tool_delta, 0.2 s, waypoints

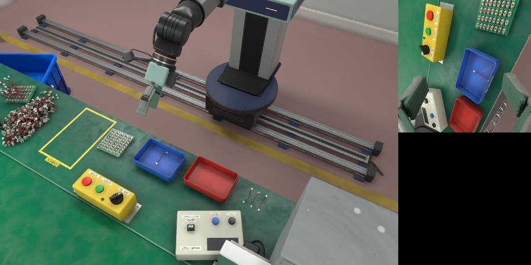R -143 637 592, -35 78 -51, 12 58 80, 96. Camera 786, 0 78 63, 100 0 0

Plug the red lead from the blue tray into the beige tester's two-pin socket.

R473488535510505416500
